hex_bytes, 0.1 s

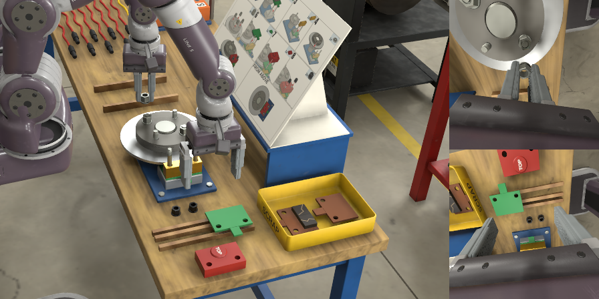R 24 909 1153, 0 100 0, -93 0 -36, 94. L -133 936 1480, 0 100 1, -100 0 -6, 19. Base. Camera 1070, 3 59 81, 100 -6 0

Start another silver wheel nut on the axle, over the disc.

8008008008008008000109028027F27FC7FE56AFE9800800800
